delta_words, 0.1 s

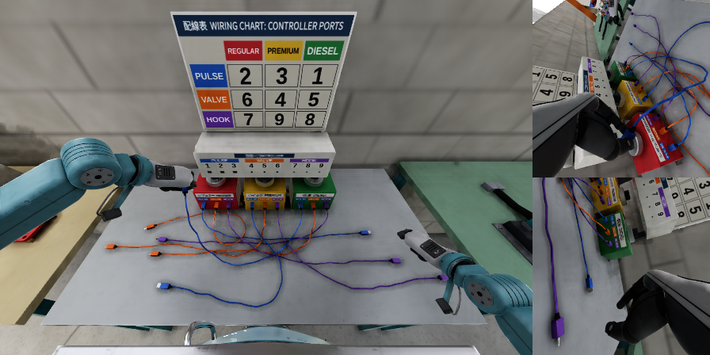R 453 553 243, 35 83 43, -51 -21 83, 15, tips 15 26 124, 15 69 125, 7 43 74. L -237 388 335, -21 87 45, -95 -7 -30, 1, tips 15 -36 124, 17 -60 125, 7 -45 63. Base. Head 0 46. Camera 664, 0 72 69, 100 0 0

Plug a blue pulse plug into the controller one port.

R right 47 down 14 near 24 tipnear 4 cw 10 open 1t500500500i500499500m500500499 L right 28 down 1 away 29 tipnear 2 cw 9 tipright 3 close 1t505482493i502518493
